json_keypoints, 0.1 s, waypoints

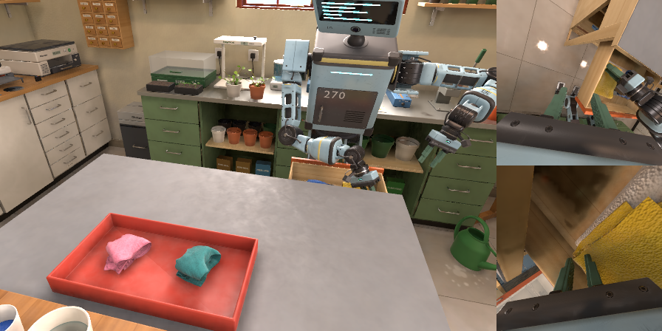R 417 152 716, 33 48 -82, -47 -66 -58, 21. L 335 338 884, 13 -35 -93, 15 -92 36, 46. Base. Camera 1543 -146 1476, -85 -18 -50, -22 98 2
{"right": {"points": [377.5, 94.9, 813.5, 426.7, 165.6, 727.5, 407.4, 138.5, 703.9]}, "left": {"points": [319.5, 380.0, 995.6, 339.7, 308.2, 896.0, 329.5, 368.7, 872.1]}, "base": [0.0, 0.0, 0.000]}

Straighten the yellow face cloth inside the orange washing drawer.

{"right": {"points": [377.3, 94.7, 817.1, 426.6, 165.5, 731.3, 407.3, 138.4, 707.6]}, "left": {"points": [320.4, 380.0, 995.9, 340.5, 308.4, 896.1, 329.5, 368.8, 872.3]}, "base": [0.0, -0.7, 0.000]}
